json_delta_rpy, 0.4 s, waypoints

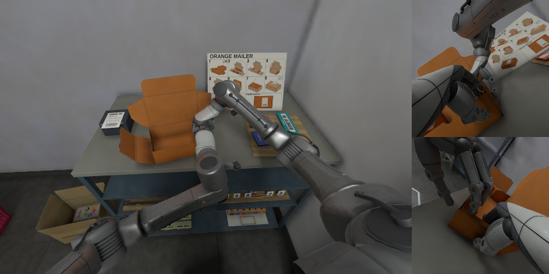R 677 -205 868, 0 0 -100, 6 100 0, 7, tips 17 39 133, 25 61 135, 7 63 134, -10 64 130. L 594 -187 910, 60 -11 -79, -78 13 -61, 43, tips 14 -23 134, 25 -85 136, 6 -79 135, -11 -79 131. Base. Head -19 44. Camera 130 -28 1409, 69 -23 -69, -32 -95 0

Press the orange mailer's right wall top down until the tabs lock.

{"right": {"position": {"x": 0.1, "y": 2.4, "z": 1.4}, "rotation": {"roll": 0.1, "pitch": 0.1, "yaw": 0.1}, "grip": 0.10, "thumb": {"thumb_x": -0.6, "thumb_y": -2.1, "thumb_z": -0.4}, "index": {"index_x": 0.2, "index_y": 3.0, "index_z": 0.1}, "middle": {"middle_x": -0.1, "middle_y": 2.5, "middle_z": -0.2}, "ring": {"ring_x": 0.0, "ring_y": 2.6, "ring_z": 0.0}}, "left": {"position": {"x": 3.8, "y": 1.0, "z": -13.8}, "rotation": {"roll": 1.3, "pitch": 2.3, "yaw": 0.3}, "grip": 0.27, "thumb": {"thumb_x": -0.1, "thumb_y": -0.1, "thumb_z": 0.0}, "index": {"index_x": -1.0, "index_y": 24.8, "index_z": -5.0}, "middle": {"middle_x": 0.0, "middle_y": -0.2, "middle_z": 0.1}, "ring": {"ring_x": 0.0, "ring_y": -0.6, "ring_z": 0.0}}, "head": {"pan": 0.1, "tilt": 0.0}}
